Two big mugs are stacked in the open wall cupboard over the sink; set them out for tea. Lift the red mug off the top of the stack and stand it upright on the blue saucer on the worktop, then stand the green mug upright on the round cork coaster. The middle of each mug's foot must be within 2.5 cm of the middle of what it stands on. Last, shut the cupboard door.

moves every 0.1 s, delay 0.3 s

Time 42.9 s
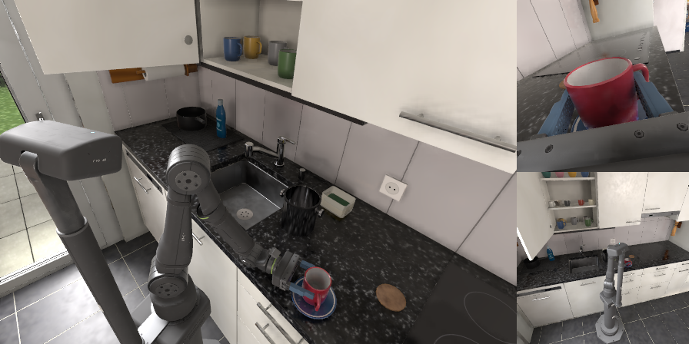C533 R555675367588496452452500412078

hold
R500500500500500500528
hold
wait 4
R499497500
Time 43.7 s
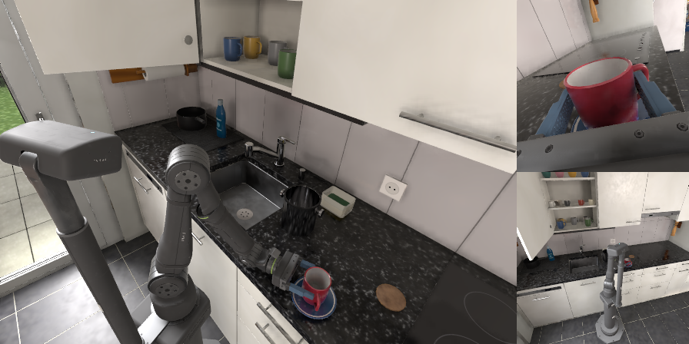C533 R555675367588496452452500412104

R498492501
R495483503501500500504
R492471505
R490461510500499500500
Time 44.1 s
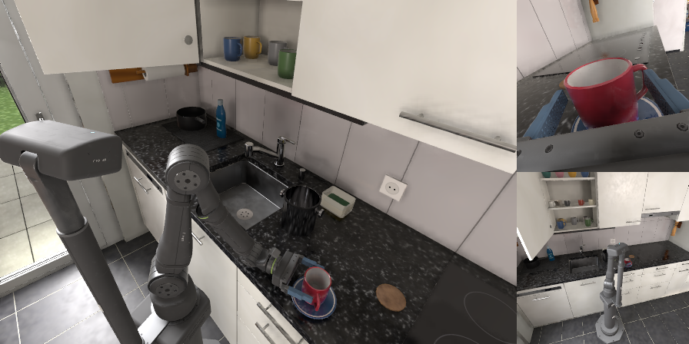C533 R555675367588496452452500412106

R491457519499498500500
R491455528499497499500
R492459534499496499500
R492461539500496499500
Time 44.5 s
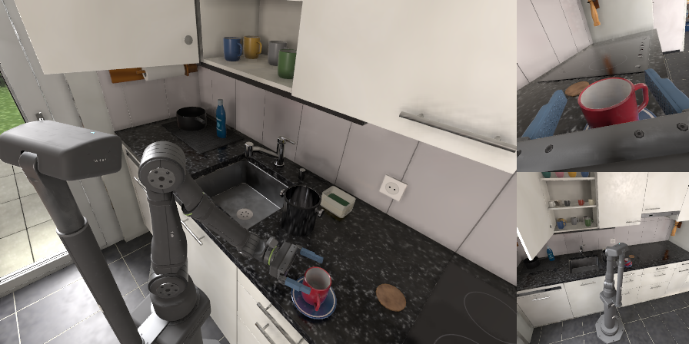C533 R552661370588496453453500412110

R494465541500496500500
R494466543499495500500
R494467543499495500500
R494466544500495500500
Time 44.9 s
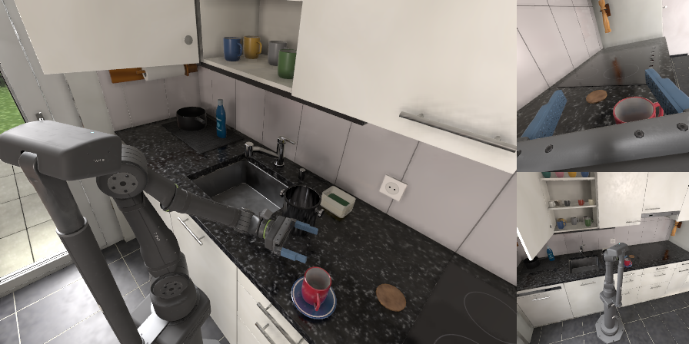C533 R548645383590495457457500410110

R494467544500495500500
R493467544500495501500
R492467543500495501500
R491467542500494501500
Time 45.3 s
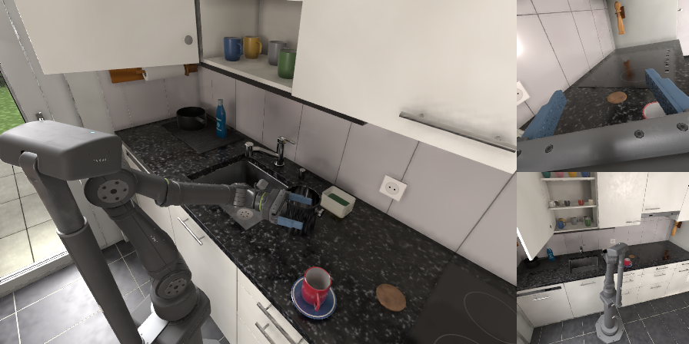C533 R545630402593496463463499407110

R489466542500494501500
R487465540500494501500
R486464540500493502500
R485464538500492502500
